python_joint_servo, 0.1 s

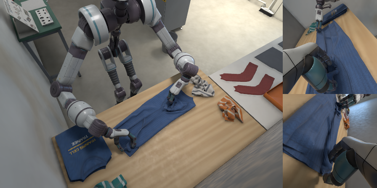R joints 28 47 -7 102 77 -56 -91, 697 -374 837, 63 -6 -77, 9 100 0, 50, tips 21 23 153, 30 94 154, 6 93 154. L joints 40 28 -19 115 61 -90 -37, 583 114 864, 0 0 -100, -26 97 0, 55, tips 21 -20 153, 30 -95 155, 6 -96 155. Torso joints 490. Base. Camera 1043 -495 1971, -46 32 -83, 57 82 0
right.servo_j([0.494, 0.814, -0.122, 1.784, 1.339, -0.978, -1.590])
right.gripper.move(0.050)
right.move_thumb(0.021, 0.023, 0.153)
right.move_index(0.030, 0.094, 0.154)
right.move_middle(0.006, 0.093, 0.154)
left.servo_j([0.692, 0.485, -0.339, 2.000, 1.059, -1.569, -0.649])
left.gripper.move(0.055)
left.move_thumb(0.021, -0.020, 0.153)
left.move_index(0.030, -0.095, 0.155)
left.move_middle(0.006, -0.096, 0.155)
torso.move(0.490)
base.move(0.000, 0.000, 0.000)

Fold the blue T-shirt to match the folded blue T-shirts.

right.servo_j([0.507, 0.842, -0.131, 1.797, 1.359, -1.046, -1.509])
right.move_index(0.030, 0.093, 0.154)
left.servo_j([0.697, 0.497, -0.323, 2.045, 1.071, -1.594, -0.600])
left.move_middle(0.006, -0.096, 0.154)
